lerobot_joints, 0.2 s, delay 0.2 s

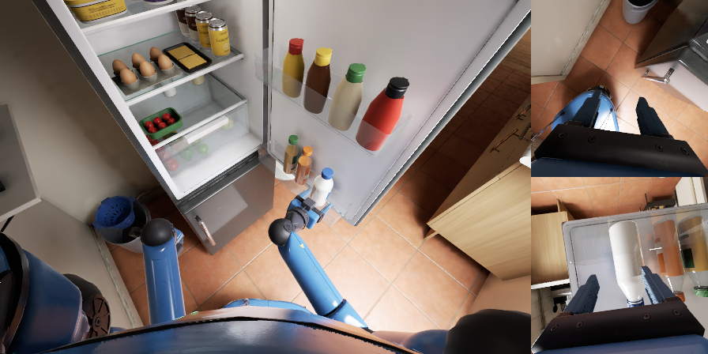R joints -37 -6 106 -63 -81 74, 494 -147 115, 72 -56 -41, 61 79 0, 75. L joints 20 -21 128 -10 -99 -133, 306 336 40, 8 20 -98, 93 -36 0, 62. Torso joints 644. Camera 102 6 801, 57 4 -82, 7 -100 0
{"right_j1.pos": -37.3, "right_j2.pos": -5.9, "right_j3.pos": 106.2, "right_j4.pos": -63.4, "right_j5.pos": -80.8, "right_j6.pos": 74.3, "right_grip.pos": 80, "left_j1.pos": 19.7, "left_j2.pos": -20.8, "left_j3.pos": 128.2, "left_j4.pos": -9.6, "left_j5.pos": -98.8, "left_j6.pos": -133.2, "left_grip.pos": 65, "t1.pos": 644.4}

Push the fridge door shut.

{"right_j1.pos": -19.0, "right_j2.pos": -13.9, "right_j3.pos": 128.1, "right_j4.pos": -27.3, "right_j5.pos": -82.5, "right_j6.pos": 39.1, "right_grip.pos": 56, "left_j1.pos": 19.8, "left_j2.pos": -20.7, "left_j3.pos": 128.1, "left_j4.pos": -9.5, "left_j5.pos": -98.7, "left_j6.pos": -133.3, "left_grip.pos": 65, "t1.pos": 644.4}
